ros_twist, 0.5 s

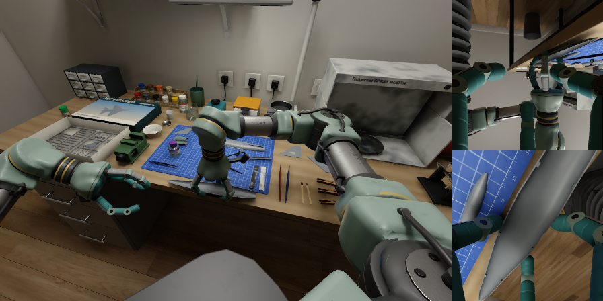R 447 -207 15, 0 0 -100, -72 69 0, 61, tips 0 -39 143, 33 19 143, -34 19 144. L 489 -8 85, -40 -75 -53, 89 -17 -42, 58, tips 0 37 146, 32 -19 147, -32 -19 147. Camera 100 -44 495, 67 -39 -64, -50 -87 0

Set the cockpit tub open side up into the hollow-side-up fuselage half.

right_twist: {linear: {x: 0.000, y: 0.001, z: 0.004}, angular: {x: 0.00, y: 0.00, z: 0.00}}
right_gripper: {position: 0.067}
right_thumb: {thumb_x: 0.000, thumb_y: -0.012, thumb_z: 0.007}
right_index: {index_x: 0.008, index_y: 0.005, index_z: 0.008}
right_middle: {middle_x: -0.007, middle_y: 0.006, middle_z: 0.005}
left_twist: {linear: {x: 0.000, y: 0.000, z: 0.000}, angular: {x: 0.00, y: 0.00, z: 0.00}}
left_gripper: {position: 0.059}
left_thumb: {thumb_x: 0.000, thumb_y: 0.000, thumb_z: 0.000}
left_index: {index_x: 0.000, index_y: 0.000, index_z: 0.000}
left_middle: {middle_x: 0.000, middle_y: 0.000, middle_z: 0.000}
